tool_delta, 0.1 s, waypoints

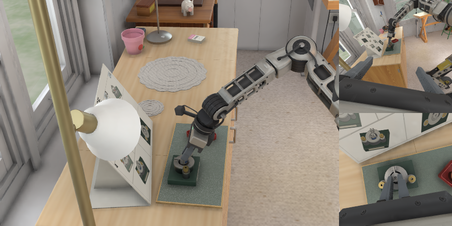R 0 927 1071, -44 90 7, 16 0 99, 13. L 83 762 509, -1 27 96, 89 44 -11, 110. Base. Camera 1015, -3 58 81, 100 5 0

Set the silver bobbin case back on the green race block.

R497500505500501501487 L501499500 B500500500
